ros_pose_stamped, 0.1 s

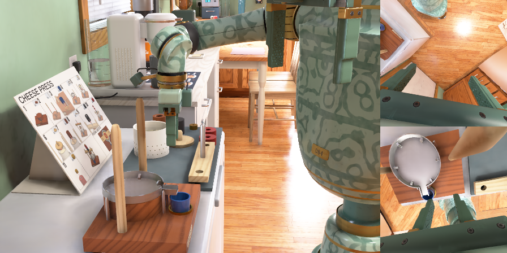R 448 -159 1021, 1 0 -100, -47 -88 -1, 41. L 450 325 1269, 0 0 -100, -9 100 0, 110. Base. Camera 809 797 1375, -37 -88 -31, -92 39 -1
right_pose: {position: {x: 0.4481, y: -0.1594, z: 1.0208}, orientation: {x: -0.971, y: 0.240, z: -0.007, w: 0.001}}
right_gripper: {position: 0.0408}
left_pose: {position: {x: 0.4502, y: 0.3248, z: 1.2689}, orientation: {x: -0.046, y: 0.999, z: -0.001, w: 0.000}}
left_gripper: {position: 0.1100}
base: {forward: 0.0000, left: 0.0000, turn_left: 0.000}

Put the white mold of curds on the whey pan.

right_pose: {position: {x: 0.4293, y: -0.2103, z: 1.0303}, orientation: {x: -0.974, y: 0.227, z: -0.001, w: 0.002}}
left_pose: {position: {x: 0.4500, y: 0.3246, z: 1.2691}, orientation: {x: -0.046, y: 0.999, z: -0.001, w: 0.001}}
base: {forward: 0.0000, left: 0.0001, turn_left: 0.000}
